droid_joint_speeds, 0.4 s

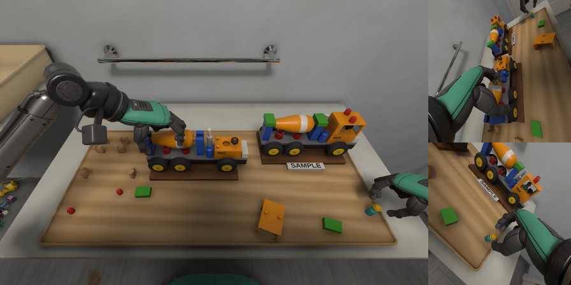R joints 36 114 -74 121 110 -7 -25, 331 -438 813, 0 0 -100, 96 28 0, 32, tips 15 23 124, 23 70 125, 6 70 125, -10 40 66, -21 39 60. L joints 34 45 -24 124 70 -82 -16, 428 123 933, 2 -1 -100, -45 89 -2, 61, tips 15 -8 124, 24 -85 126, 6 -85 125, -10 -40 66, -21 -38 59. Torso joints 245. Base. Head 0 43. Camera 136 0 1292, 64 0 -77, 0 -100 0

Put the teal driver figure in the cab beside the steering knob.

[0.00, 0.00, 0.00, 0.00, 0.00, 0.00, 0.00, 0.66, 0.000, 0.000, 0.000, 0.000, 0.000, 0.000, 0.000, 0.000, 0.000, 0.000, 0.000, 0.000, 0.000, 0.000, 0.000, -0.56, 0.41, 0.40, -0.18, 0.65, 0.04, -1.18, 0.36, 0.000, 0.000, 0.000, 0.000, 0.000, 0.000, 0.000, 0.000, 0.000, 0.000, 0.000, 0.000, 0.000, 0.000, 0.000, 0.000, 0.000, 0.000, 0.000, 0.00, 0.00]
